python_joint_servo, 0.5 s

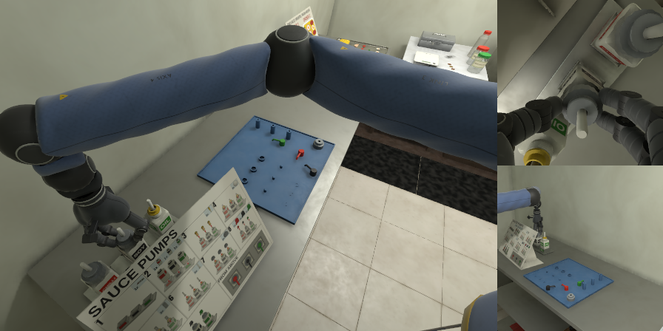R joints 94 5 -99 64 -84 7 114, 902 89 140, 0 0 -100, 82 57 0, 38, tips 0 -31 176, 15 30 178, -15 30 178. Torso joints 720. Base. Camera 479 161 729, 35 -58 -74, -85 -52 1
arm.servo_j([1.644, 0.085, -1.723, 1.118, -1.470, 0.125, 1.995])
arm.gripper.move(0.038)
arm.move_thumb(0.000, -0.031, 0.176)
arm.move_index(0.015, 0.030, 0.178)
arm.move_middle(-0.015, 0.030, 0.178)
torso.move(0.720)
base.move(0.000, 0.000, 0.000)

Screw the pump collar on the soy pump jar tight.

arm.servo_j([1.675, 0.083, -1.784, 1.143, -1.425, 0.171, 2.588])
arm.gripper.move(0.023)
arm.move_thumb(0.000, -0.019, 0.173)
arm.move_index(0.015, 0.019, 0.175)
arm.move_middle(-0.015, 0.021, 0.176)
